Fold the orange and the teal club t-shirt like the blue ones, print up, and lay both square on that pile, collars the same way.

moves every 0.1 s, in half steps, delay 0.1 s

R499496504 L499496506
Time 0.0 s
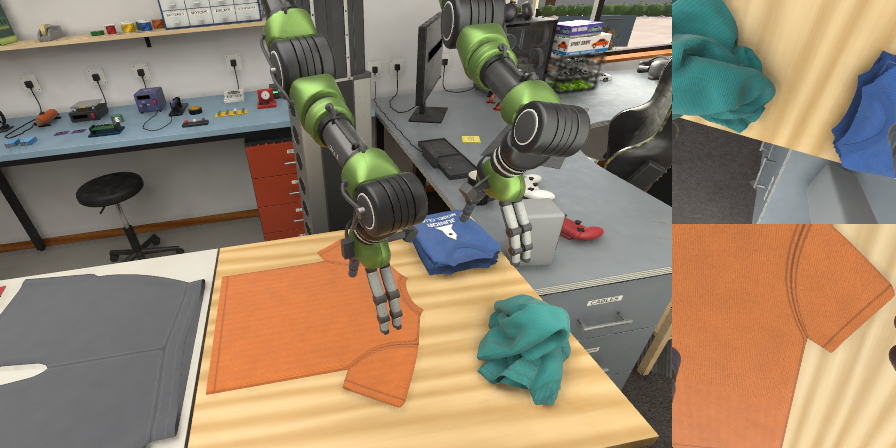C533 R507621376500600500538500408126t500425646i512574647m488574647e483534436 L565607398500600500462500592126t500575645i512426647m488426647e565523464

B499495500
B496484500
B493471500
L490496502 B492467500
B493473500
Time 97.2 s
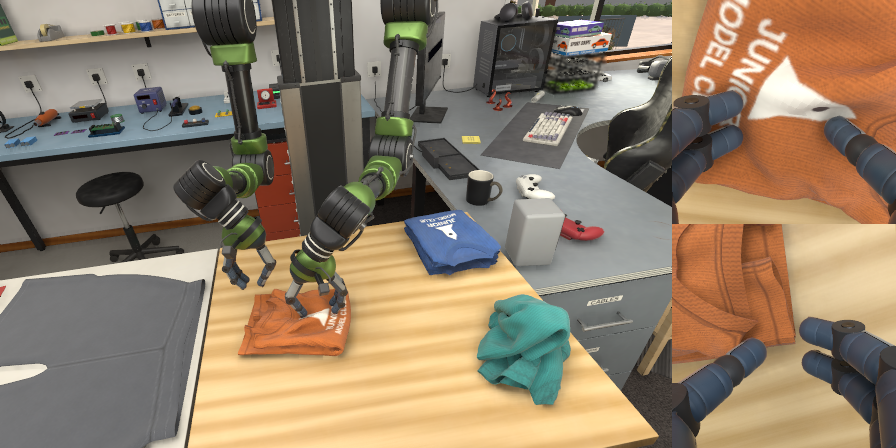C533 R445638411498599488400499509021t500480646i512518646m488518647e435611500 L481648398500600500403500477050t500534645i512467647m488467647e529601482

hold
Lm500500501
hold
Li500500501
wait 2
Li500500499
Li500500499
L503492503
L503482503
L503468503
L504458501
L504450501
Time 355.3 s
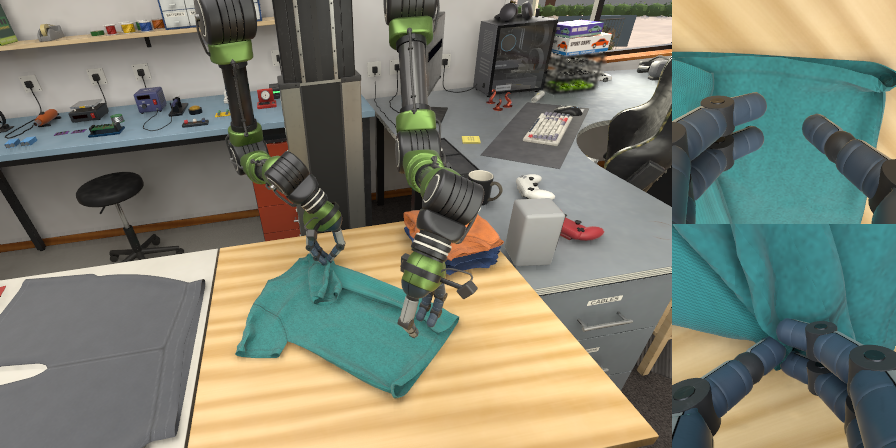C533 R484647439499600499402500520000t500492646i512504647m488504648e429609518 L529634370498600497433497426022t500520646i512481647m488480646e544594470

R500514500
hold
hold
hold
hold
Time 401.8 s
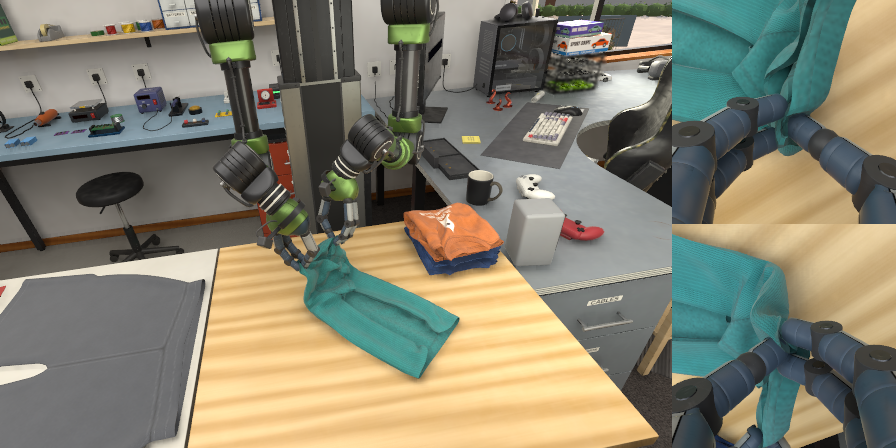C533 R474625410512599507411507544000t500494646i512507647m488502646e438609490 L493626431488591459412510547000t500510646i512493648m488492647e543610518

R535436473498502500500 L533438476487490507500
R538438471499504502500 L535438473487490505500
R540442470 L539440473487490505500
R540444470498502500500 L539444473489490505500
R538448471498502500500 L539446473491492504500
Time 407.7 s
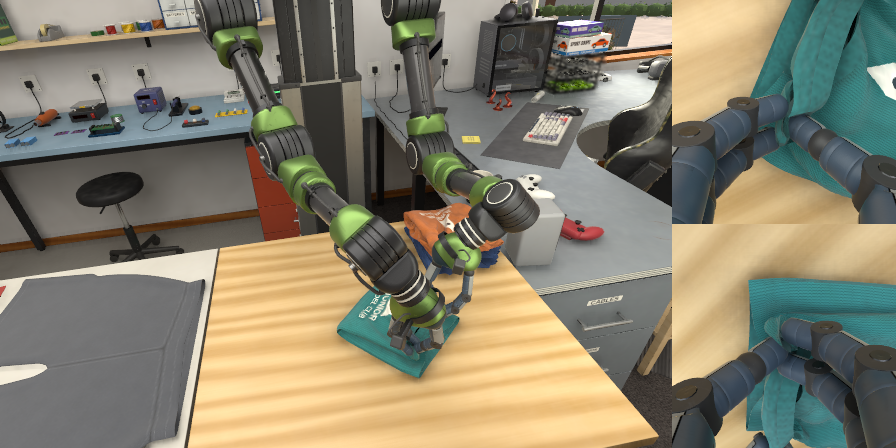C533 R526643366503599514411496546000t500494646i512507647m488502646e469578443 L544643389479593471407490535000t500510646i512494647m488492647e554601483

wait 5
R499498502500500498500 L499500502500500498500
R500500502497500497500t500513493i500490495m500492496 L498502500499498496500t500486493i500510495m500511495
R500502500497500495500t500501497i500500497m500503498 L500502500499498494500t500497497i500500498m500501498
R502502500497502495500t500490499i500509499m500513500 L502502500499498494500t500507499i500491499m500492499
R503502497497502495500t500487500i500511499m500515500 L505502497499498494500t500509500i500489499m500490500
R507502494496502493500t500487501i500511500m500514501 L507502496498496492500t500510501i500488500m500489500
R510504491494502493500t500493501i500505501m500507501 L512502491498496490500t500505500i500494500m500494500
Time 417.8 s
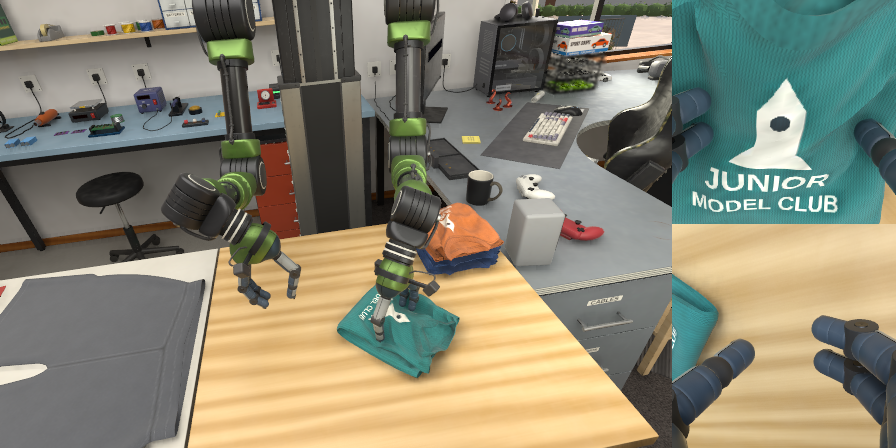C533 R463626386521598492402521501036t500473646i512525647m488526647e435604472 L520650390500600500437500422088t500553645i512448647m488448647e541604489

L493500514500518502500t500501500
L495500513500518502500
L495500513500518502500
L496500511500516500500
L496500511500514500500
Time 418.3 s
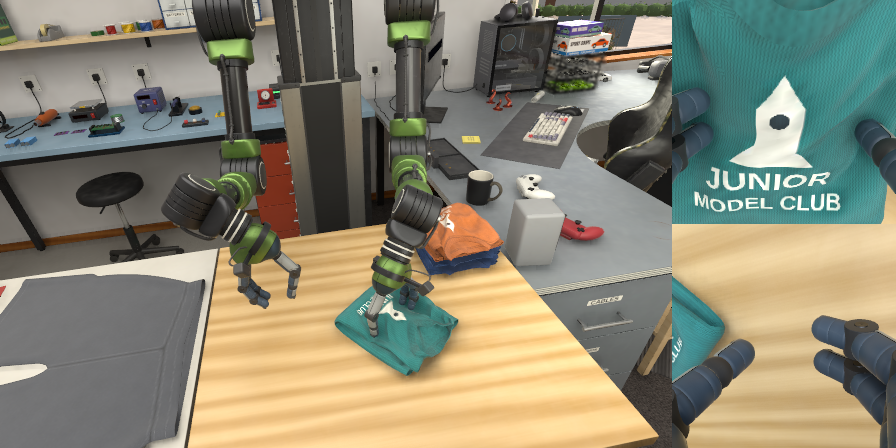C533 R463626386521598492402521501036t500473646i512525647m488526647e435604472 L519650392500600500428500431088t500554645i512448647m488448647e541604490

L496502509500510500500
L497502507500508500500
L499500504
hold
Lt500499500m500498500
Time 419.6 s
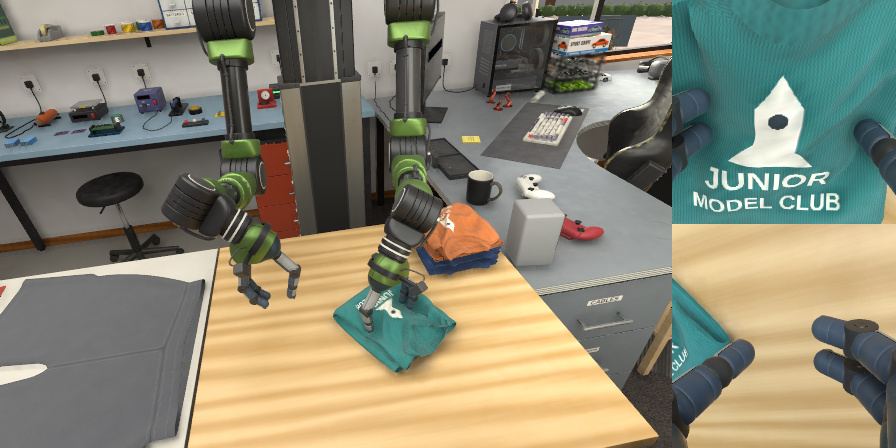C533 R463626386521598492402521501036t500473646i512525647m488526647e435604472 L517650394500600500420500439088t500553645i512448647m488448647e541604490

L495500513500518500500
L493500514500520500500
L493500514500520500500
L493500514500520502500t500501500
L493500514500520502500
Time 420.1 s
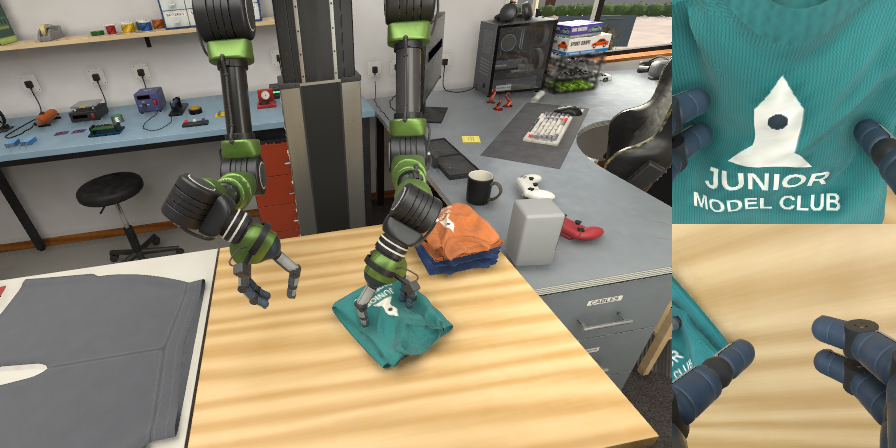C533 R463626386521598492402521501036t500473646i512525647m488526647e435604472 L516650396501600500413501450088t500553645i512448647m488448647e541604490

L493500514500520502500
L493500514500518500500
L494500512500516500500
L494500512500514500500m500500499
L496500509500512500500
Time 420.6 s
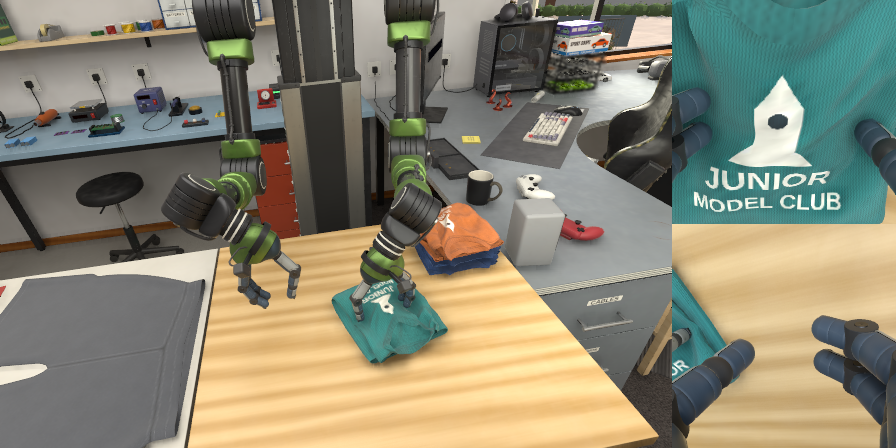C533 R463626386521598492402521501036t500473646i512525647m488526647e435604472 L515650398500600500407501462088t500553645i512448647m488448647e541604490

hold
L499500504500506500500
Lm500500501
hold
hold
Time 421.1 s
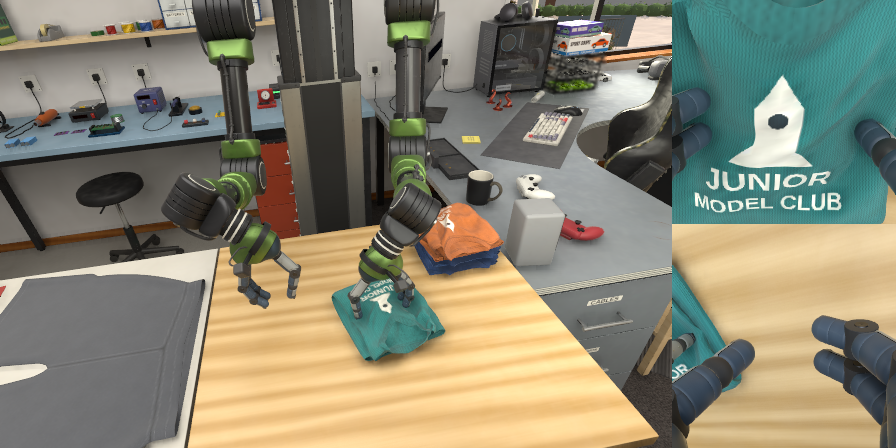C533 R463626386521598492402521501036t500473646i512525647m488526647e435604472 L514650399500600500406501467088t500553645i512448647m488448646e541604490

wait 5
L500486502
L500474502
L500458502t500499500
L502450501
L507448504499498502500t500499500
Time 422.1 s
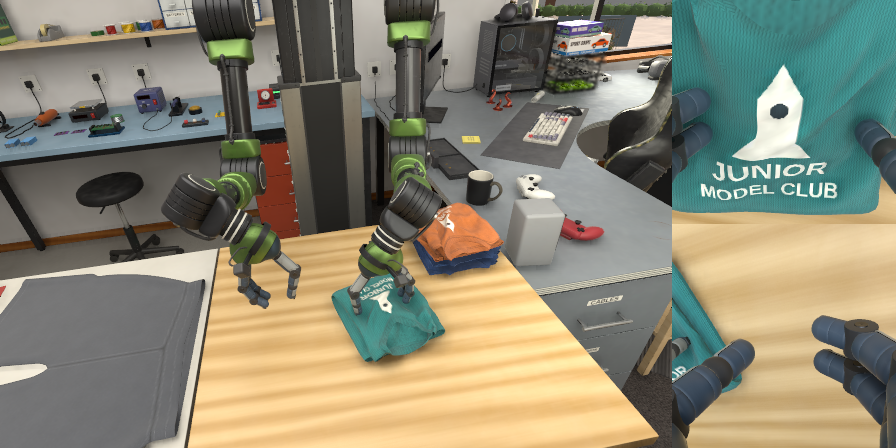C533 R463626386521598492402521501036t500473646i512525647m488526647e435604472 L514646399500600500406501467088t500553645i512448647m488448647e541604490

L513452505499496504500t500501500
L525456509497496507500t500501500
L535462510496494511500
L542468515495492513500
L544474514495490513500
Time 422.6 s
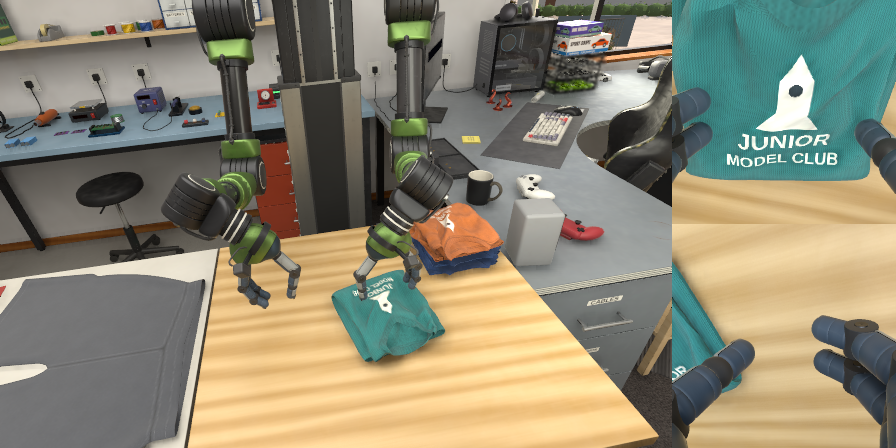C533 R463626386521598492402521501036t500473646i512525647m488526647e435604472 L518637400496600499407496465088t500553645i512448647m488448647e542604490

L542478515494490512500
L542482513494490512500
L540486511494490512500
L535488510494490512500
L533492511496490509500
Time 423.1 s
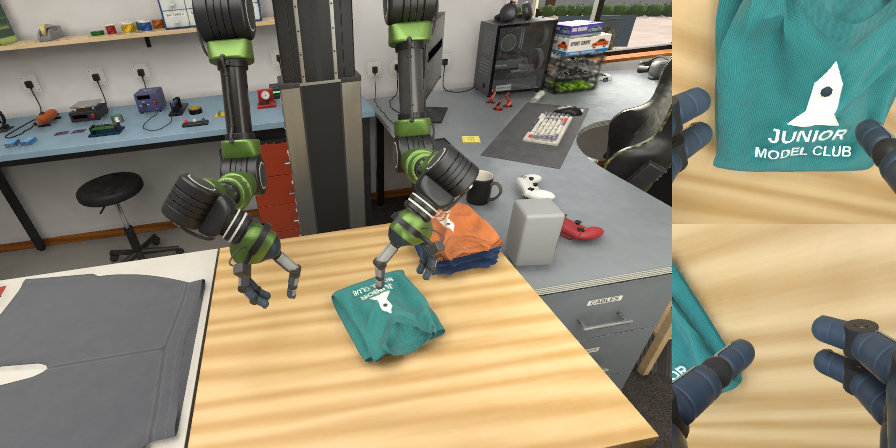C533 R463626386521598492402521501036t500473646i512525647m488526647e435604472 L527633402487599494410486458088t500553645i512448647m488448647e546606495

L531494509496492509500
L527496508496492507500
L520498508
L512498506499496502500
hold
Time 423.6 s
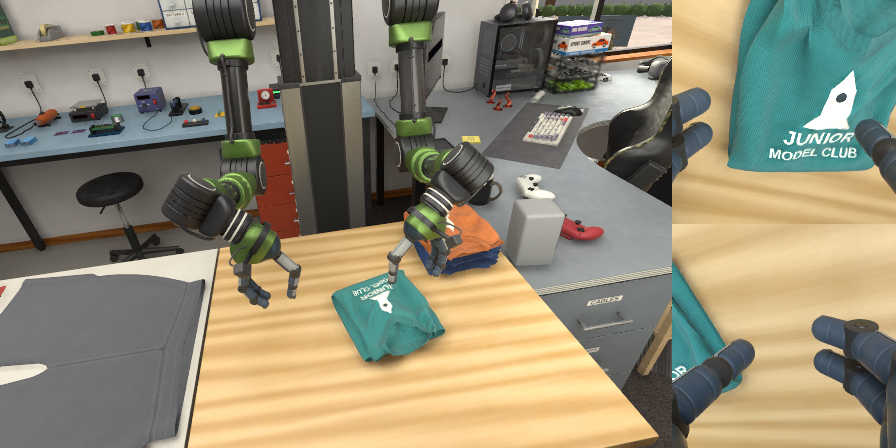C533 R464626386521598492402521501036t500473646i512525647m488526647e435604472 L532633404482598491414480454088t500553645i512448647m488448647e547607499

L502498501
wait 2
R507498503500498500500 Lt500492500i500508500m500508500
R513498503500496500500 Lt500488500i500512500m500512500
R519500504502492500500 L502500501498498500500t500488500i500512500m500512500
R524500505502490500500 Lt500488500i500512500m500512500
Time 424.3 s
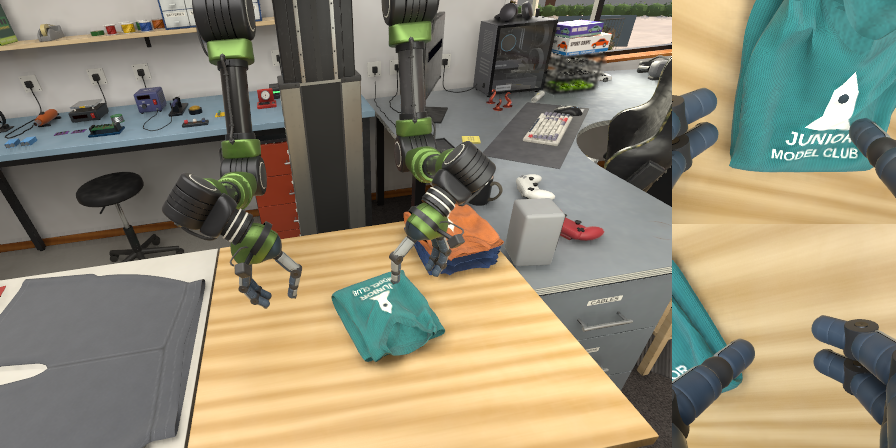C533 R464626386521598493402521500036t500473646i512525647m488526647e435604472 L532632404482598491414480453076t500547646i512454647m488454647e548607499

R528500504502490500500 L504500501500496500500t500488500i500512500m500512500
R532502505502488500500 Lt500488500i500512500m500512500
R536502506502488500500 L504498499500496500500t500498500i500501500m500501500
R538504505502486501500 L504500499t500493499i500505499m500505499
R540506505502486501500 L504500499500496500500t500498500i500501500m500502500
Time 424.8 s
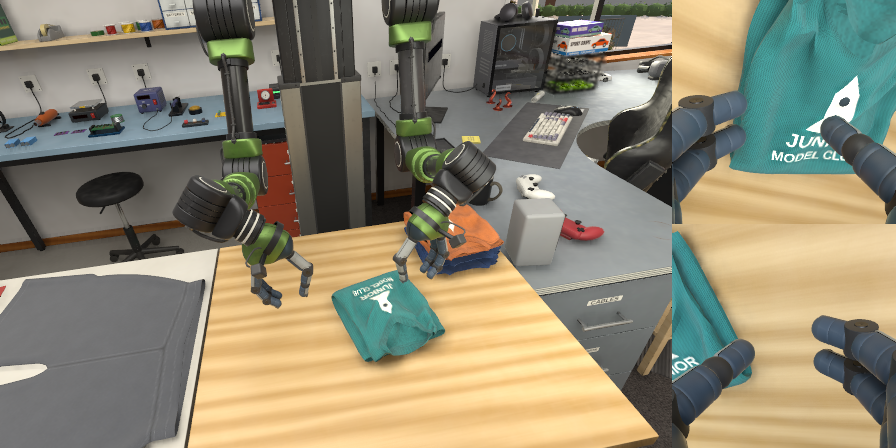C533 R470627387521598496402521493036t500473646i512525647m488526647e437603470 L533633404482598490415480452045t500531646i512470647m488469647e548607500

R542506505502484501500 L504502501500496500500t500493499i500506499m500506499
R545508506502484500500 L504502501t500498500i500502500m500503500
R545510506502484500500 L506502501500496500500t500496500i500503500m500503500
R546512506502486500500 L506502499t500491498i500507499m500507499
R546514506502486500500 L506504499500496500500t500499500i500501500m500501500
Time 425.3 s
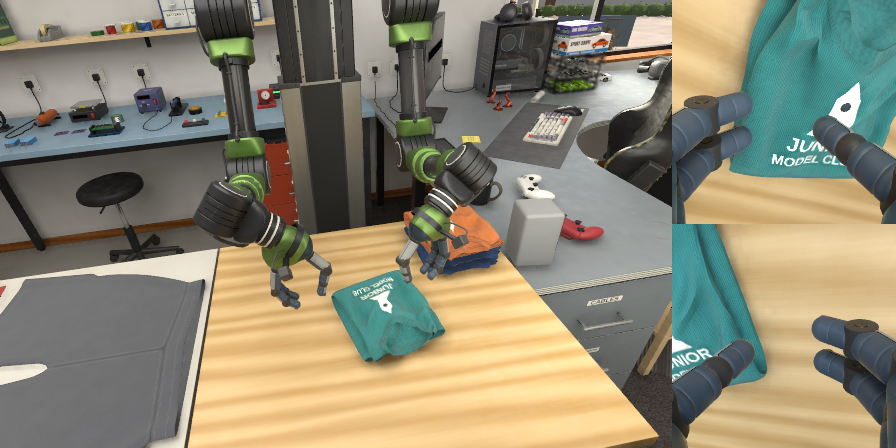C533 R479628388521598500404520483036t500473646i512525647m488526647e440602467 L534633403482598490416480450036t500526645i512473646m488473646e548607500

R548514505502486500500 L504504499t500503501
R548516505502486500500 L504506501498496500500i500498501
R548520505504486501500 L506508501
R550526505502486501500 L506514501500496500500t500501500
R548532505502488501500 L506518501
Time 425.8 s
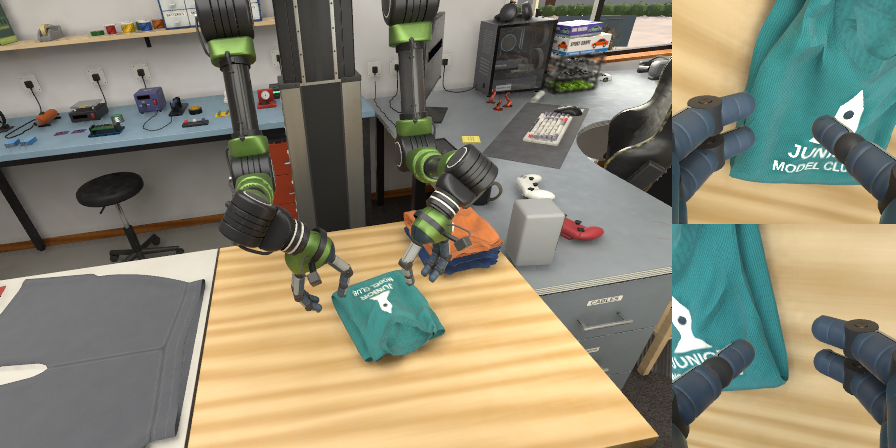C533 R488632388520598504406521474036t500473646i512525647m488526647e444600465 L535634403482598489417479448035t500526646i512474647m488475646e548607501

R546536504502490500500 L504524501
R533538503502492500500 L504528501500498500500
R521538503 L502530501
R511536504 L500530502
R505534503 L499530502
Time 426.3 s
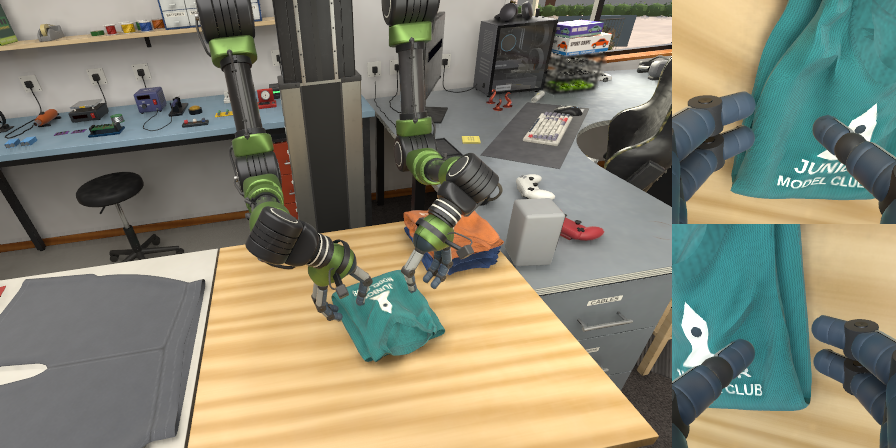C533 R497639389520598507408521467036t500473646i512525647m488526647e447599462 L536639402483598489418479446035t500527646i512474647m488475646e548608502

R502532501 L499528502
R500530502 L498528500
R500528502 L499528502
R500526502 L499528502
R500524502 L499526502
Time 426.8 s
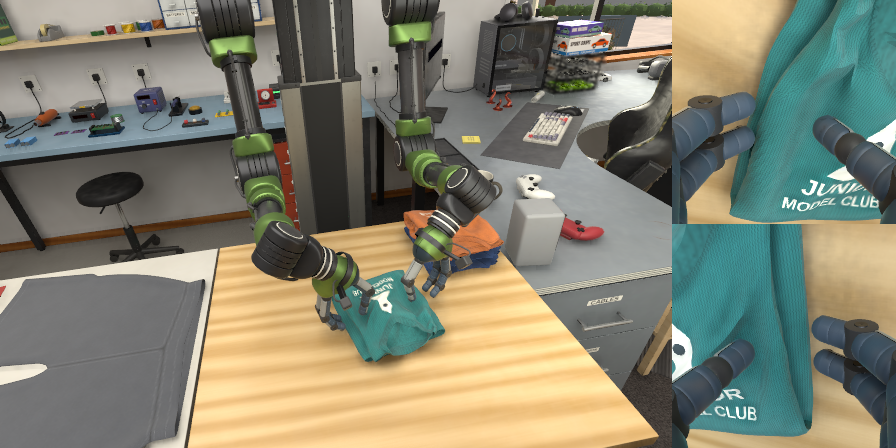C533 R498646389520598507408521467036t500473646i512525647m488526647e447599463 L536646403483598489418479446035t500527646i512474647m488475646e548608503

R500522502 L498524500
R500518502 L498520500
R500514502 L498516500
hold
L499504502
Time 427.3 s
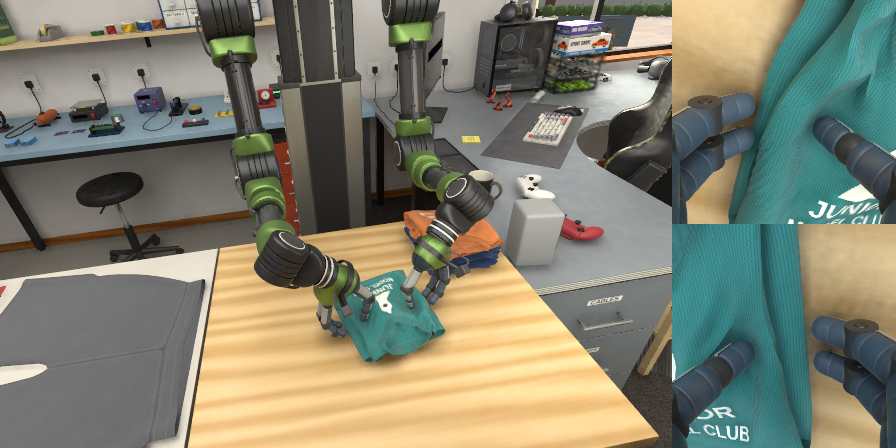C533 R498651389520598507408521467036t500473646i512525647m488526647e447599463 L536651402483598489418479446035t500527646i512474647m488475646e547608503

hold
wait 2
R500500502500500498500t500506500i500494500m500495500 L498500500499500502500t500495500i500505500m500504500
R503500503501500496500 L496500501497500503500
R505500505503500495500t500506500i500494500m500495500 L494500499497500505500t500495500i500505500
R507500504503500493500t500506500i500494500m500495500 L492500500495500505500t500495500i500505500m500504500
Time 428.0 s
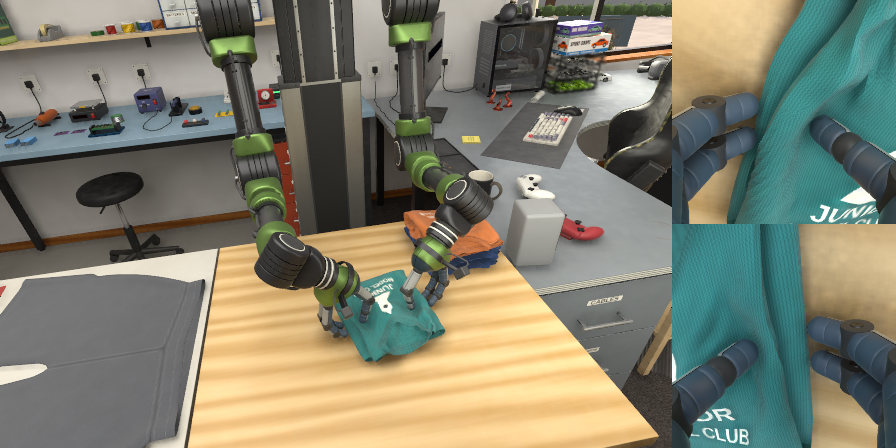C533 R498651389521598507408522467029t500477646i512522647m488523647e447599463 L536651402482598488419478446029t500524646i512477647m488477646e547608504

R507500504503500493500t500506500i500494500m500495500 L491500498496500507500t500495500i500505500m500504500
R507500504502500491500t500506500i500494500m500495500 L492502500496500507500t500495500i500505500m500504500
R507500504502500491500t500506500i500494500m500494500 L492500500496500507500t500495500i500505500m500504500
R507502504503500493500t500506500i500494500m500494500 L492502500496500507500t500495500i500505500m500504500
R507502504503500493500t500506499i500493499m500494499 L490500500t500495500i500505500m500504500
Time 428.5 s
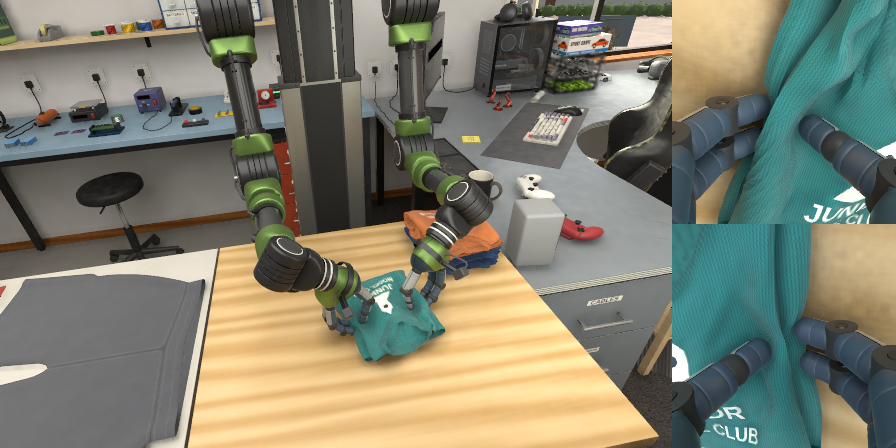C533 R500651390525596509409527468014t500484646i512514647m488516647e447599463 L534652402478596485420473447017t500517646i512484647m488481646e547608505

Rt500507499i500493499m500494499 L492502500497500505500t500494500i500506500m500504500
R505500503501500496500t500507499i500493499m500494499 L494500499t500494500i500506500m500505500
Ri500493499m500495500 L496500501499500502500t500494499i500506499m500505500
Rt500500499i500493499m500495500 L498500500t500493499i500506499m500505500
Rt500500499i500493499m500494500 Lt500498499i500506500m500506500
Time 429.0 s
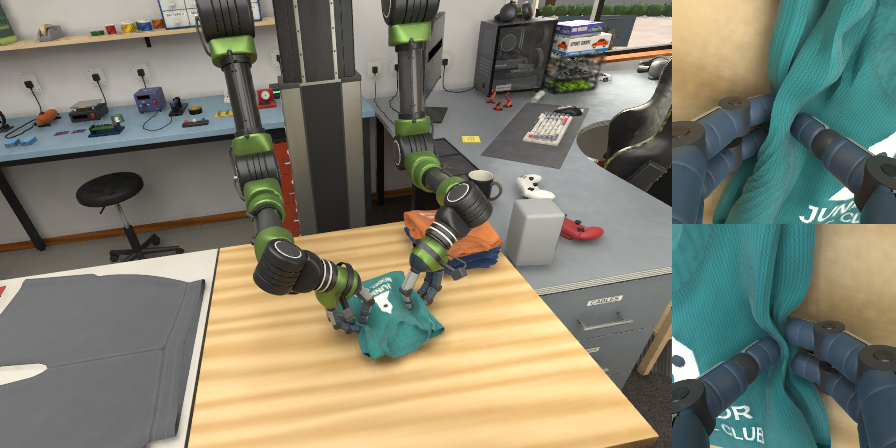C533 R501651390529595510410531468003t500489646i512508647m488510647e447599462 L533651401475595483421470447007t500512647i512490647m488486647e547608505

Ri500493499m500493499 Lt500498499i500506500m500506500
Ri500494499m500493499 Li500507499m500507499
Rm500493499 Li500508499m500508499
Rt500507497i500495497m500496498 Lm500508499
Rt500513495i500491495m500492496 Li500503499m500508499
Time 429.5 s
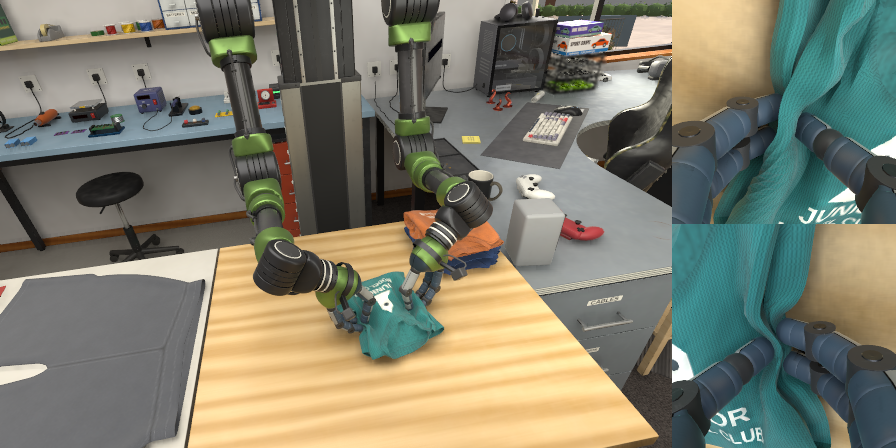C533 R501652390529595510410531468002t500485647i512504648m488505648e447599462 L533652401474595483421469447005t500514647i512493648m488490648e547608505

Rt500519492i500487493m500488494 Li500502498m500509498
Rt500519492i500486494m500487494 Lt500491497i500508497m500506497
Lt500486494i500512495m500510495
Lt500480491i500516493m500513493
Ri500486493 Li500516492m500514493
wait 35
R499498502 L499496502
R499484502e500482498 L499484502e500484498
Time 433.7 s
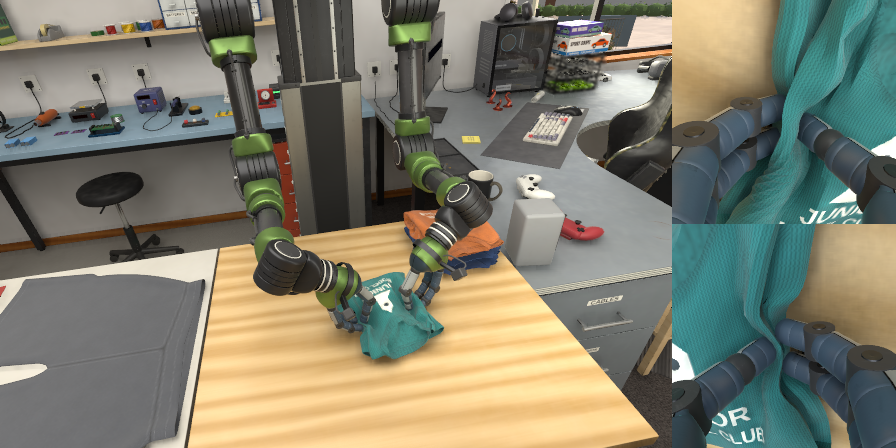C533 R501652390529595510410531468000t500487646i512503647m488505647e447599462 L532652401474595483421469447002t500514647i512495648m488494647e547608505

R499466502e500464498 L499466502e500466498
R500446500e501448498 L500448500e500450498
R500436502e501444498 L500436502e501444498
R500434502e501444498 L500434502e501444498
R500442502e501444498 L500440502e501444498
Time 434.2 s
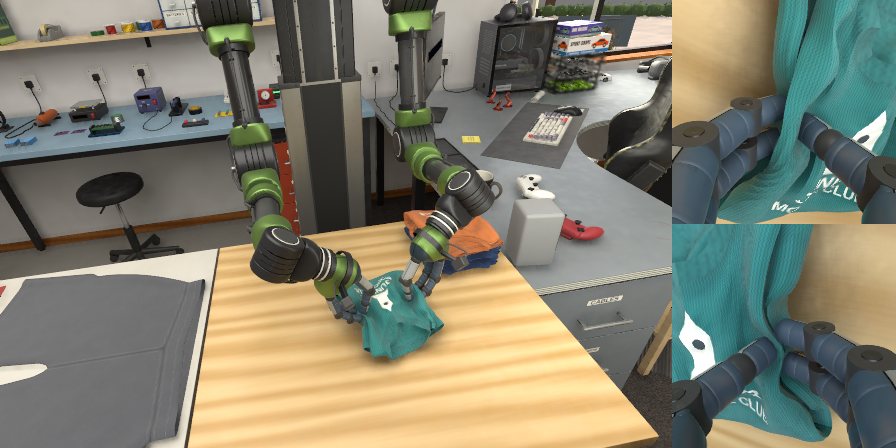C533 R501643390529595510410531468000t500488646i512503647m488505647e447593463 L532643401474595483421469447002t500514647i512495648m488494647e547602505

R499458502e501446496 L500458500e500448498
hold
hold
L499498502
hold
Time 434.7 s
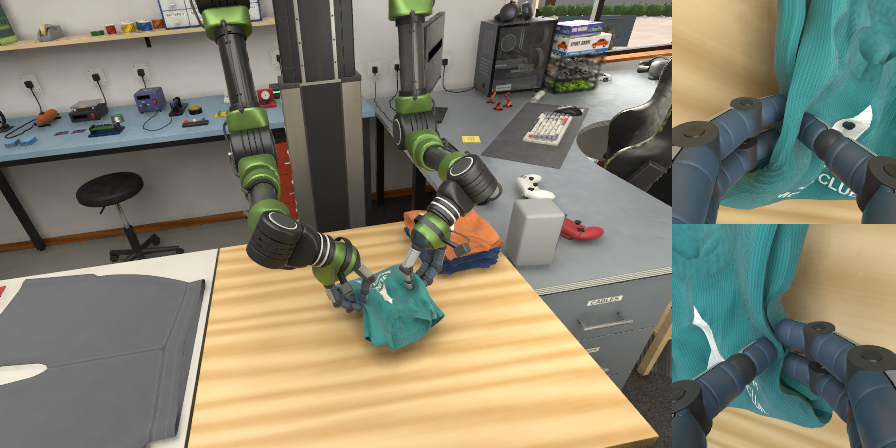C533 R501637390529595510410531468000t500488646i512503647m488505647e447584463 L532637401474595483421469447002t500514647i512495648m488494647e547593505

hold
hold
R500498502
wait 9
R499496502
R499490502e501490496 L500490502e500492498
R499478502e501478496 L500478502e500478498
R500462502e501460496 L500460502e500462498
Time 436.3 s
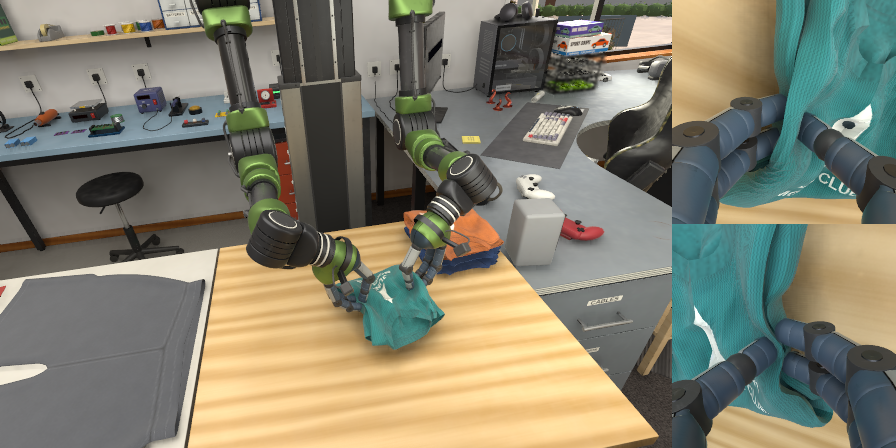C533 R501636390529595510410531468000t500488646i512503647m488505647e447584463 L532636401474595483421469447002t500514647i512495648m488494647e547593505

R500446502e501450496 L499446502e500450498
R500432502e501444498 L499434502e501446498
R499434502e501444498 L499434502e501444498
R499436502e499444496 L500436502e501444496
R499444502e501444496 L500442500e501444498
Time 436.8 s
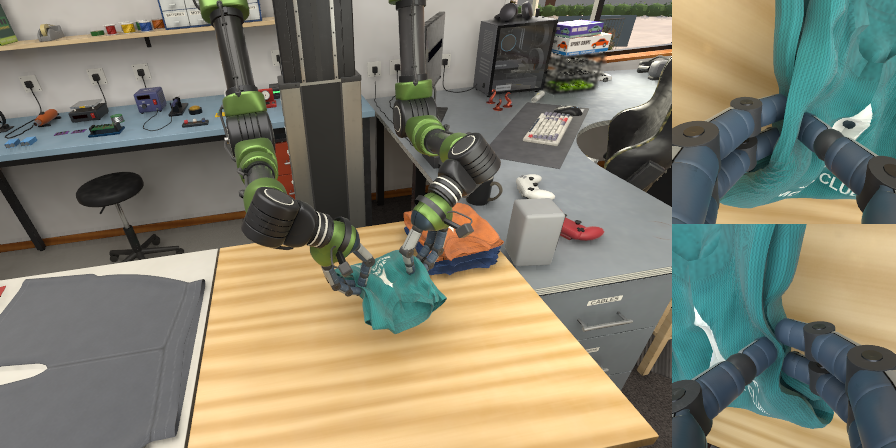C533 R501625390529595510410531468000t500488646i512503647m488505647e447575463 L532625401474595483421469447002t500514647i512495648m488494647e547584505

R499444502e501444496 L500444500e501444498
R500444502e501442496 L499444502e500444498
R500444502e501442496 L499444502e500444498
R500444502e501442496 L499444502e500444498
R499442502e501442496 L500442502e501444498
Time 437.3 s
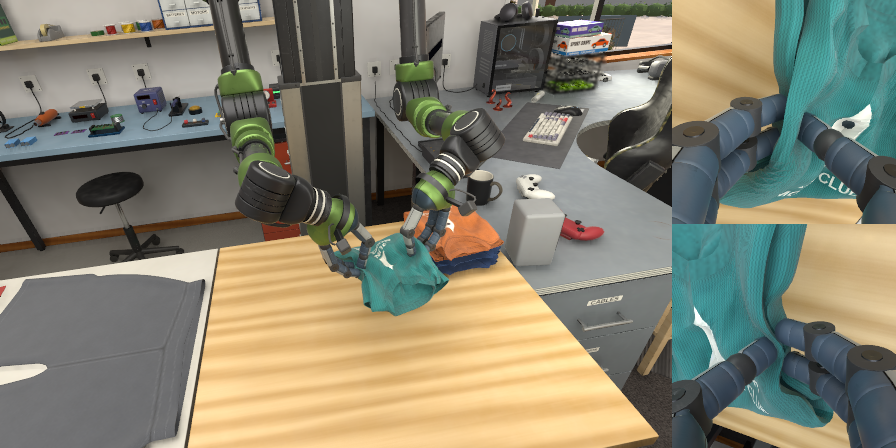C533 R501614390529595510410531468000t500488646i512503647m488505647e447563463 L532614401474595483421469447002t500514647i512495648m488494647e547573505

R499442502e501442496 L500442502e501444498
R499442502e501442496 L500442502e501444498
R499444502e501442496 L499444502e500444498
R499446502e501442496 L499446502e500444498
R499452502e501442496 L499452502e500444498
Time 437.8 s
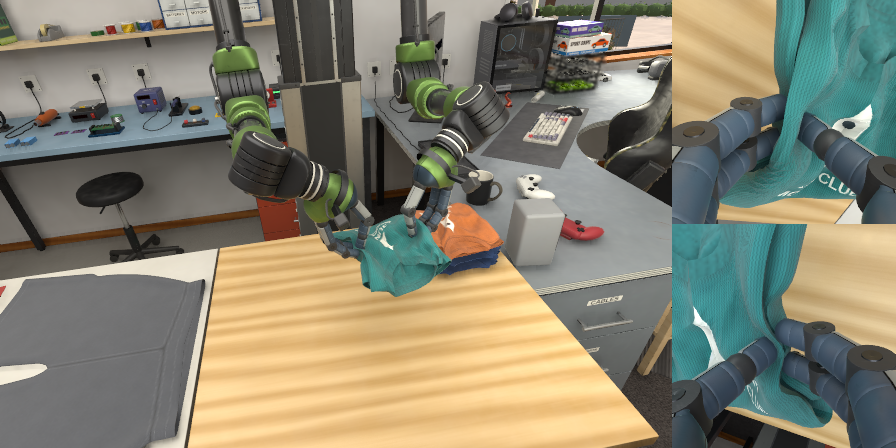C533 R501602390529595510410531468000t500488646i512503647m488505647e447552463 L533602401474595483421469447002t500514647i512495648m488494647e547562505

R499464502e501450496 L500464502e500452498
hold
hold
hold
hold
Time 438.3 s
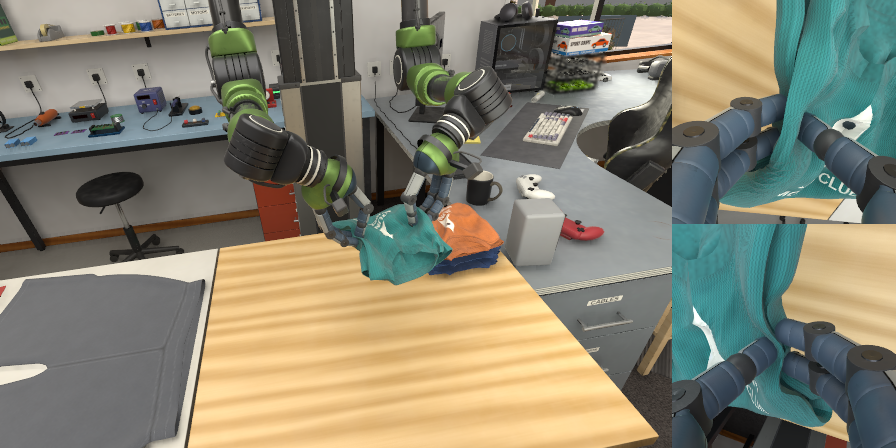C533 R501597390529595510410531468000t500488646i512503647m488505647e447544463 L533597401474595483421469447002t500514647i512495648m488494647e547553505

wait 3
L499498502
R500498502
R501498504 L501498504
R506498507 L504498507
R509498514 L509498514
R513498522500502500500 L513500520
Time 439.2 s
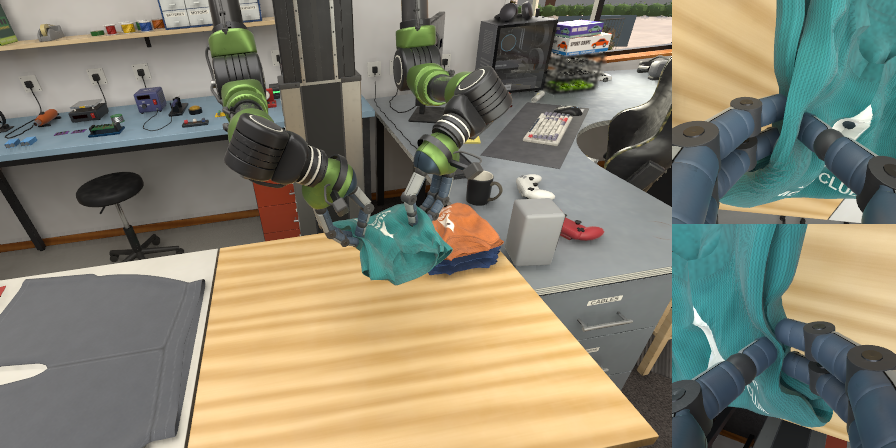C533 R501597390529595510410531468000t500488646i512503647m488505647e447544463 L533597401474595483421469447002t500514647i512495648m488494647e547554506

R517500527 L518500525500502500500
R520502532 L521500530
R522502534500502500500 L526500533
R525502537 L529502534500502500500
R527502539 L531502536
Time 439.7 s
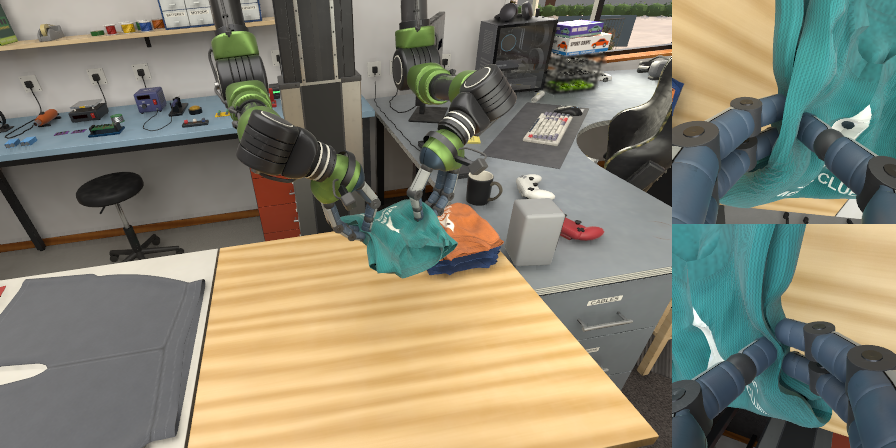C533 R505597395529595510410531469000t500488646i512503647m488505647e447546467 L536597406474595484420469448002t500514647i512495648m488494647e547554509

R530504542500502500500 L532504540500504500500
R533504544 L533504544
R534506548500504498500 L535506545
R536506551 L538506547500502500500
R537508553500504498500 L538508549500504500500
